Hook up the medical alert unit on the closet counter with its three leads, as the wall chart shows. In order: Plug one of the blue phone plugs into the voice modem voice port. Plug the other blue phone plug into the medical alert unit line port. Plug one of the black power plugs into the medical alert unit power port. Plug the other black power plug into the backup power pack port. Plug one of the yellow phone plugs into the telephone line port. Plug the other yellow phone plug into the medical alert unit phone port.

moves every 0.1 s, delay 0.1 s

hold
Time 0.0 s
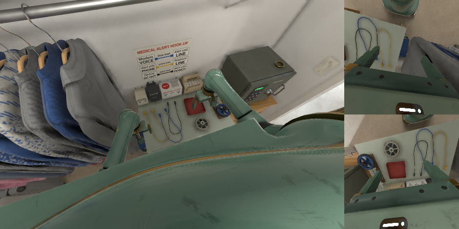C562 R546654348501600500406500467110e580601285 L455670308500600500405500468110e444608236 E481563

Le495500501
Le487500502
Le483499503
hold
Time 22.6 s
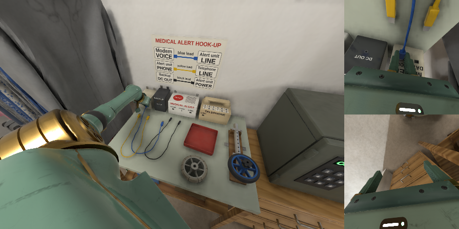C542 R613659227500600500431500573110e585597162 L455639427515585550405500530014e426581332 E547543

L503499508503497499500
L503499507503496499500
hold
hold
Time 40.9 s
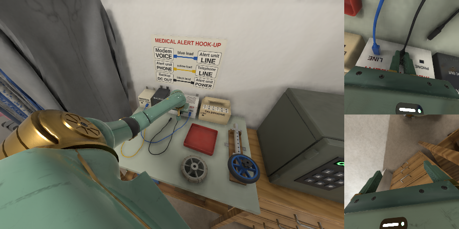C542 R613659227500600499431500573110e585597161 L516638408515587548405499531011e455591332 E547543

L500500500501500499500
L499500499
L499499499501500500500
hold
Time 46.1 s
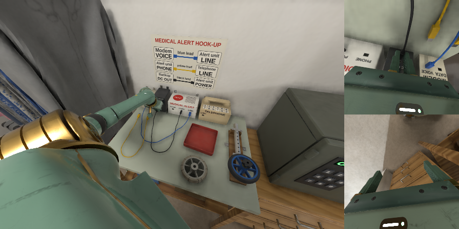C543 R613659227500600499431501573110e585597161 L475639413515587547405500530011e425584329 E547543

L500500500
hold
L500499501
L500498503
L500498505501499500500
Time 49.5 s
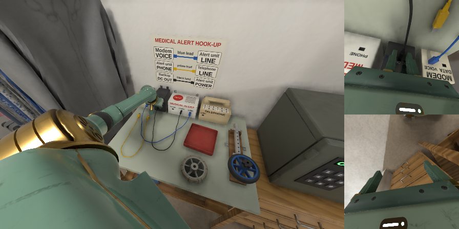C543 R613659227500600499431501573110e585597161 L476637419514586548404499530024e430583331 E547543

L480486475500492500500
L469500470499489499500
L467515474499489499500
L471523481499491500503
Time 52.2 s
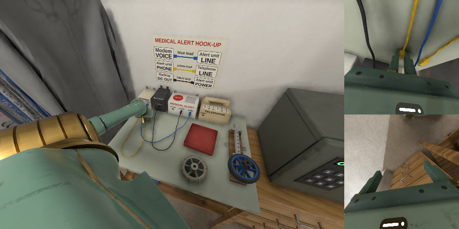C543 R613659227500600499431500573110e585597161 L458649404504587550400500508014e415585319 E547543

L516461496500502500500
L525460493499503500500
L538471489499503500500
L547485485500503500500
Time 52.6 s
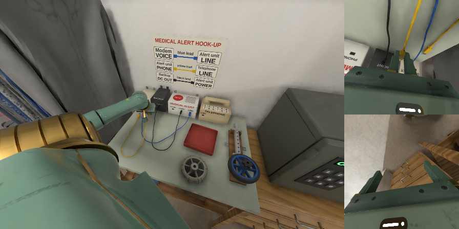C543 R613659227500600499431501573110e585597161 L464635403505587550401500511014e413581322 E547543

L551495483500503500500
L552499482500504499500
L553500482500504499500
L552500483500503500500
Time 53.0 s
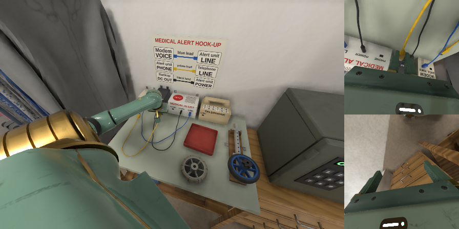C543 R613659227500600499431501573110e585597161 L485631396507587549401500515014e423586325 E547543

L552500483500503500500
L552500483500503499500
L552500482500503499500
L552500482500503499500
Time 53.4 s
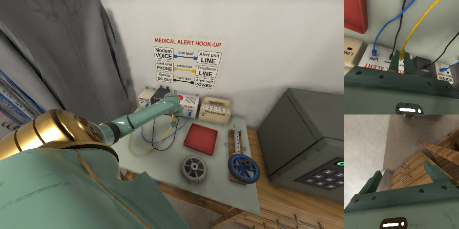C543 R613659227500600499431501573110e585597161 L507631389510587549402500520014e439593326 E547543

L552500482500504500500
L552501484500504500500
L552503489500503500500
L550507496500503499500
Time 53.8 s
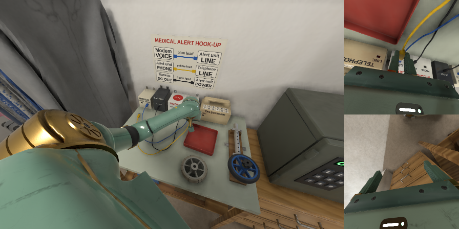C543 R613659227500600499431501573110e585597161 L530631381512587548403500525014e458597325 E547543

L540512511500503499500
L529516524500503499500
L516514525
L507509519
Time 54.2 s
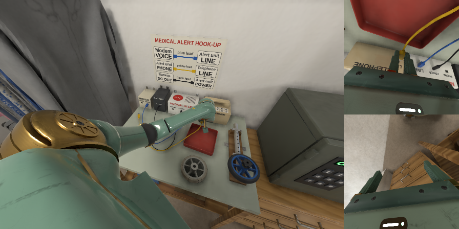C543 R613659227500600499431501573110e585597161 L548636385514587547404500529014e475593327 E547543

L502504510
L499501504
hold
hold
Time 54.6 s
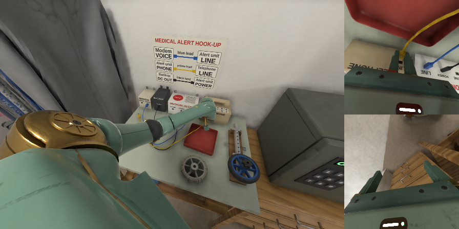C543 R613659227500600499431500573110e585597161 L550639390515587547404500529014e479591328 E547543

hold
hold
L499499501
L499499503501500500500
L500498505501501501500
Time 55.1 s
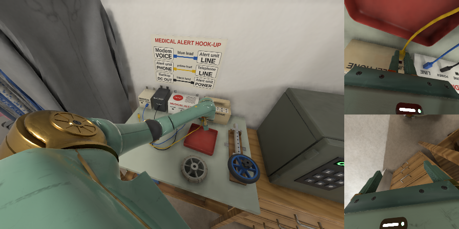C543 R613659227500600499431500573110e585597161 L550639390515587547404500529014e478591328 E547543

L500498506501501501500
L500499506
L500499505501500500500
L501499505
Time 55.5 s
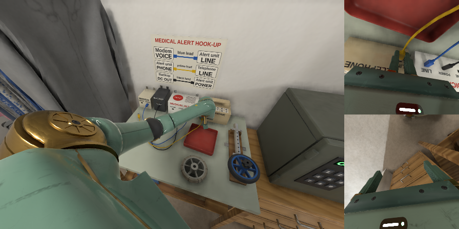C543 R613659227500600499431500573110e585597161 L550639393514586548405499530014e479590329 E547543

L502499505
L502500506
L502500507
L502500507
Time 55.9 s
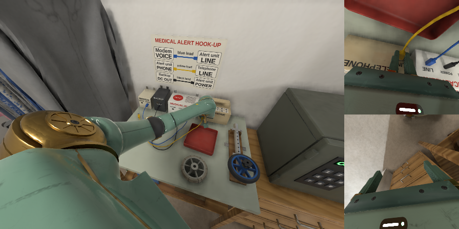C542 R613659227500600499431500573110e585597161 L550638395514586549405499530014e481588330 E547543

L502500509
L503500510
L503500510
L500501501500500500500
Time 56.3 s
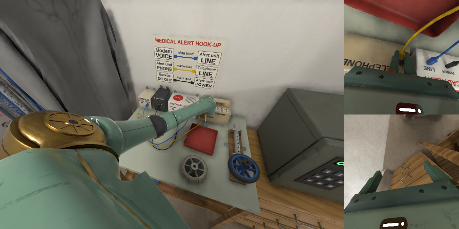C542 R613659227500600499431500573110e585597161 L551638397514587548405499530014e483587331 E547543

L500501501501500499500
hold
hold
hold
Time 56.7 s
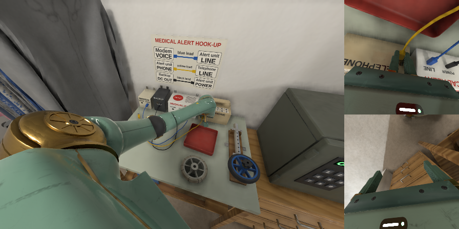C542 R613659227500600499431500573110e585597161 L551638396515586548405499530014e482587330 E547543

hold
L500500500
L499500498
hold
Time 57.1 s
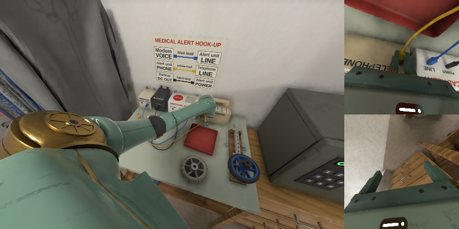C543 R613659227500600499431500573110e585597161 L551638396514586548405499530014e482587330 E547543

hold
L499500498500500500500
hold
L500499500
hold
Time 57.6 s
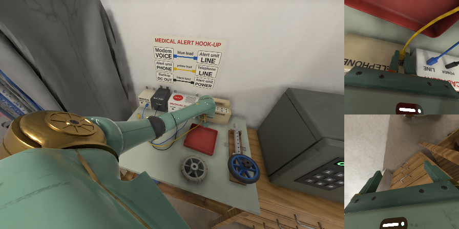C543 R613659227500600499431501573110e585597161 L551638396515586549405499530014e481588330 E547543

hold
hold
L499499499500500500510
hold
hold
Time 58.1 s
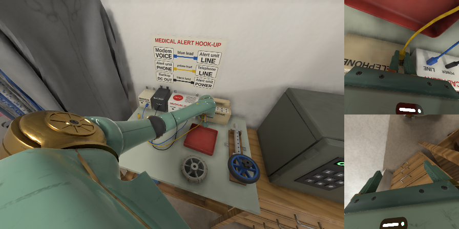C543 R613659227500600499431501573110e585597161 L551638396515586549405499530014e482588330 E547543

hold
hold
L497489494500499500500
L491476486500498500500
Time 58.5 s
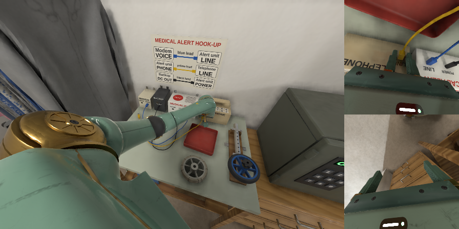C543 R613659227500600499431501573110e585597161 L551638396515586549405499530024e482588330 E547543

L473472486500495500500
L454475492500491500503
L440485502500490500500
L435495509500490500500
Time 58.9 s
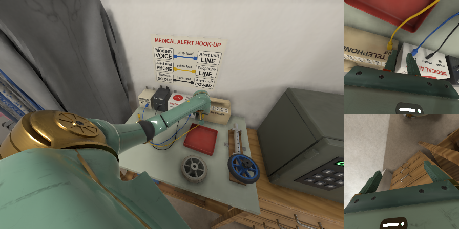C543 R613659227500600499431500573110e585597161 L537627391511586550402500521027e471593329 E547543

L433501511499490500500e451502500
L432502511499489501500
L432502512500489501500
L433502512500490500500
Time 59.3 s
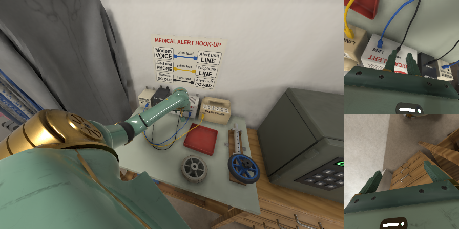C543 R613659227500600499431500573110e585597161 L509627396503586551400500507027e451594328 E547543

L432502512499490500500
L432502511499489500503
L433502511500489500500
L434502511500490501500
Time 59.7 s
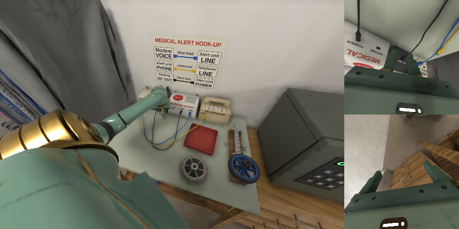C543 R613659227500600499431500573110e585597161 L480628401496586550400501491030e432591325 E547543

L434505511500490501500
L436510511500490500500
L445519510500491500500
L457528507500492500500
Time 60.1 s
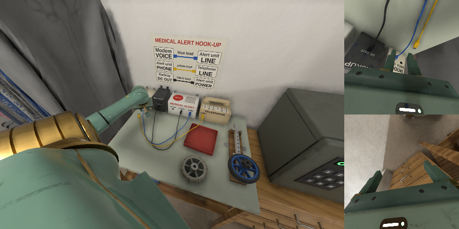C543 R613659227500600499431500573110e585597161 L452632406489587549403500477030e417586321 E547543

L470528505500494501500
L482521502500496501500
L492512501
L498504500500499500500
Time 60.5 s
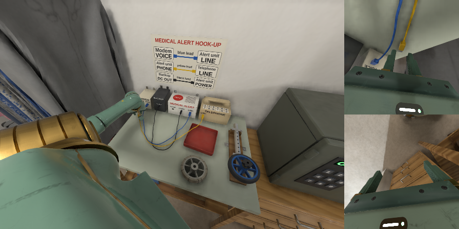C543 R613659227500600499431500573110e585597161 L441642408485587547405500470030e416586318 E547543

L500500500
hold
L500500499500500500494
L501505501
L502512503501499500500
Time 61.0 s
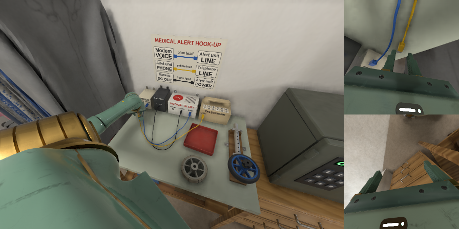C543 R613659227500600499431501573110e585597161 L440643408484587547405500469025e416587318 E547543

L502514502
L501512500500500500500
L500509499
L500507500
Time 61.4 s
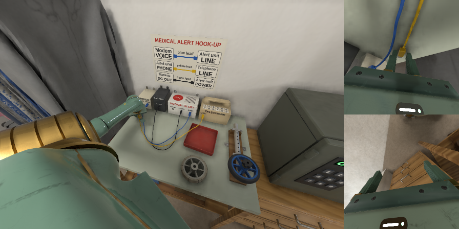C543 R613659227500600499431501573110e585597161 L441648409484587548405500468024e418589318 E547543

L500504500
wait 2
L500501500
hold
L500500500500500499476
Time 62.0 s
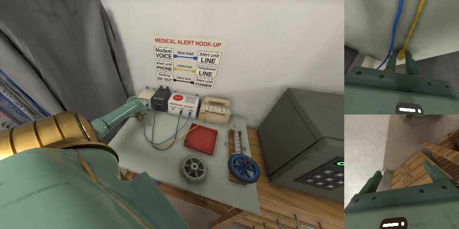C542 R613659227500600499431500573110e585597161 L441649409484586548405500469024e419589319 E547543

hold
hold
L500500501500500500500
L502492500500501500500e496495502
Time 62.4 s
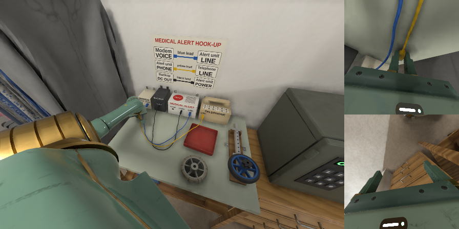C543 R613659227500600499431500573110e585597161 L441649409484587548405500468014e419589318 E547543

L504478500500503500500e490490502
L510466498500506500500
L520459495500510500500
L532465491500512500500
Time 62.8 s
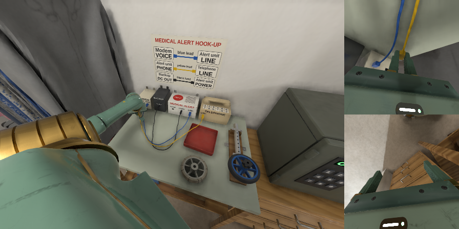C543 R613659227500600499431501573110e585597161 L443641408486586548404500473014e416586319 E547543

L543478487499513500500
L550490484499514500500
L553497482500514500500
L553500482500514500500
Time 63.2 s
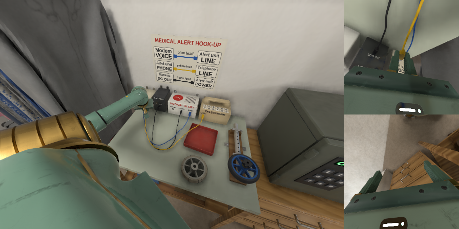C543 R613659227500600499431501573110e585597161 L460631403495587550400500491014e416584321 E547543

L552500482500514499500
L552502485500514499500
L552505491500514500500
L546509503500513500500
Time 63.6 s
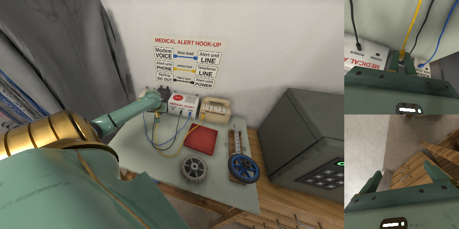C543 R613659227500600499431501573110e585597161 L483631396506586550401500512014e424589323 E547543

L535514518500511499500
L523515525500508499500
L512512522500505499500
L505507515
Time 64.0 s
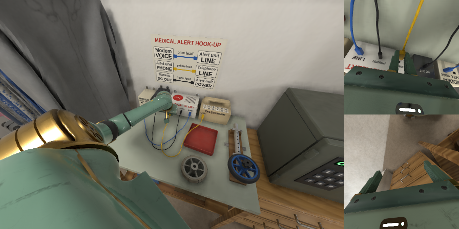C543 R613659227500600499431501573110e585597161 L499637401514587548404500528014e437591327 E547543

hold
hold
hold
hold
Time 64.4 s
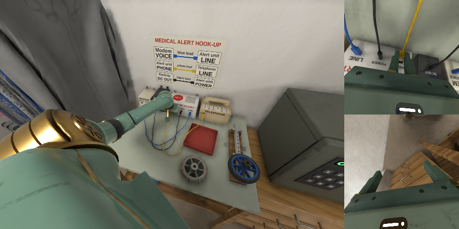C543 R613659227500600499431501573110e585597161 L500639405515587548404500529014e440591329 E547543

L499500500
L499500501
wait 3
L500499501
L499499503
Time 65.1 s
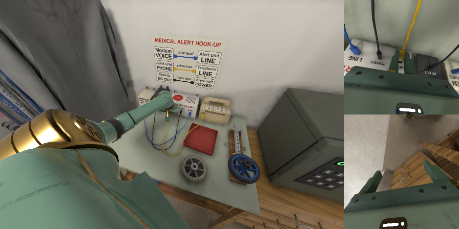C543 R613659227500600499431501573110e585597161 L500639406515587548404500529014e440591329 E547543

L499499505501501501500
L499499506
L500499506
L501500505
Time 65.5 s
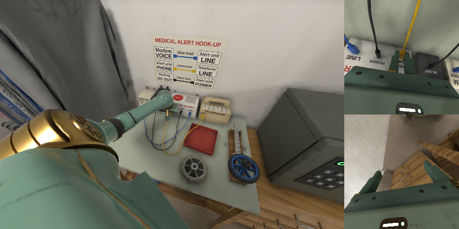C543 R613659227500600499431501573110e585597161 L500638407515586548405499530014e441590330 E547543

L501500505
L502499505
L502499506
L502499507
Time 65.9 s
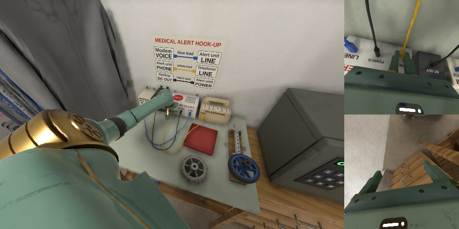C542 R613659227500600499431500573110e585597161 L500638410515586548405499530014e442590331 E547543

L502499507
L502500508
L502500509
L503500511
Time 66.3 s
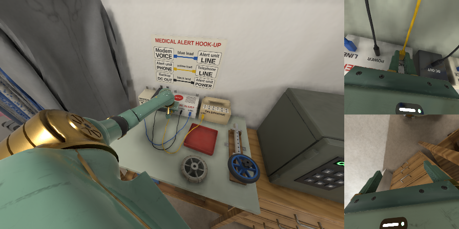C542 R613659227500600499431500573110e585597161 L501638412514587547405499530014e445589332 E547543

L503500509
L500500501
hold
hold
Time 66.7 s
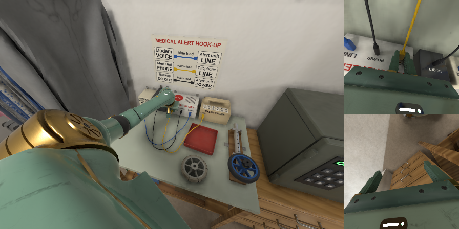C542 R613659227500600499431500573110e585597161 L501638412514587547405499530014e445589333 E547543

hold
L501500501500500500500
hold
L501500501501500499500
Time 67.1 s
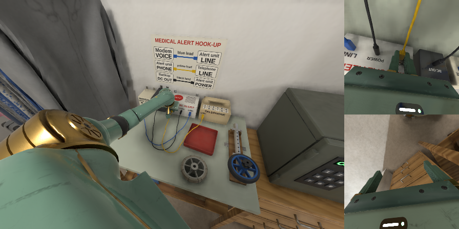C542 R613659227500600499431500573110e585597161 L501638412514587548405499530014e445589332 E547543

L500500499
L500499498
hold
L500499498
